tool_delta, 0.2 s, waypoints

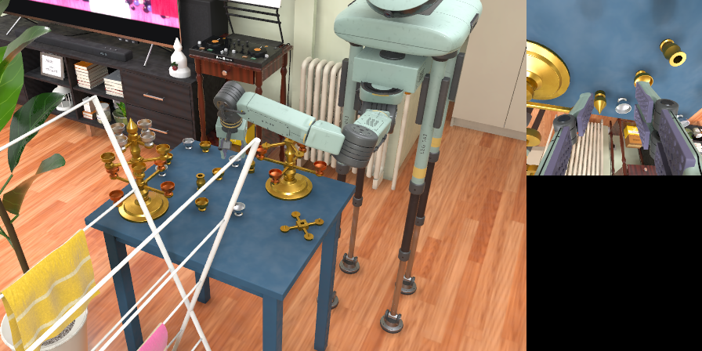R -91 878 1441, 0 92 38, -99 -7 15, 45. Base. Camera 1044, 0 56 83, 100 0 0

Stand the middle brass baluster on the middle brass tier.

R519550541496487489500 B500500500
